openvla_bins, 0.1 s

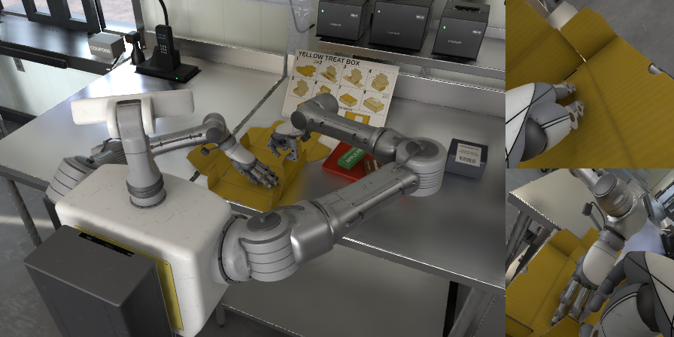R 101 -33 1361, 6 76 65, -85 -30 43, 6, tips 18 38 120, 17 74 124, 7 47 80, -10 42 71. L -29 47 1527, 3 75 67, -92 -24 32, 41, tips 30 -103 102, 28 -154 106, 5 -167 109, -19 -157 105. Base. Camera 973, -1 -78 -62

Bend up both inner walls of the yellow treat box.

122 141 121 131 130 126 27 128 126 129 128 128 128 128 128 128 128 128 128 128 128 128 128 128 128 61 128 128 128 128 128 128 127 128 129 128 128 128 128 128 128
